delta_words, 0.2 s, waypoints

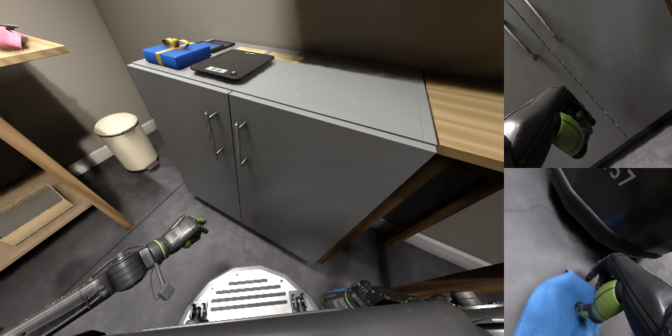R 340 951 29, 11 99 2, -96 11 -27, 27, tips 15 18 124, 15 76 125, 6 44 75, -10 40 66, -22 39 59. L -160 568 223, 31 86 39, -54 50 -67, 0, tips 21 -44 80, 18 -47 124, 6 -43 74, -10 -40 66, -22 -38 60. Base. Camera 975, 0 74 67, 100 0 0

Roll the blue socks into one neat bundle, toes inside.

R down 2 open 1t500500500i500500501m500500500r500500501l500500500 L right 0t500499501i500499500m500500500r500500500l500500500 B500500500
